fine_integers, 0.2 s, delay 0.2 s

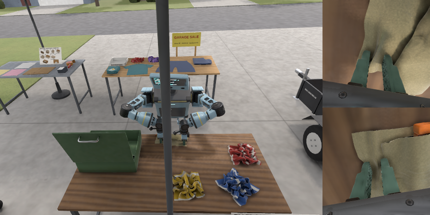R 422 -106 14, -2 0 -100, -100 -2 2, 16. L 448 102 14, 0 1 -100, -100 1 0, 21. Base. Camera 1729 17 1265, -83 -6 -56, -5 100 -5
42245,-10589,1424,22281,-21929,-295,1643,44767,10214,1363,-22116,22232,67,2104,0,0,0

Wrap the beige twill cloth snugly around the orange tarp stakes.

42322,-10646,1076,22299,-21907,-313,1234,44700,10270,962,-22134,22242,171,1539,0,-1,0
